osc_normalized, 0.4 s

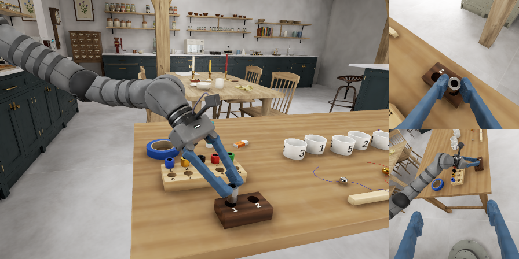R 418 -88 388, 42 62 -66, 63 -73 -28, 124. L 810 133 74, 67 -34 -66, -51 -86 -8, 23. Camera 823 -280 348, -20 91 -35, 97 22 2

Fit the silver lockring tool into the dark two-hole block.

[0.000, 0.000, 0.000, 0.000, 0.000, 0.000, -1.00, -0.016, -0.011, -0.043, 0.013, -0.016, 0.000, 0.99]
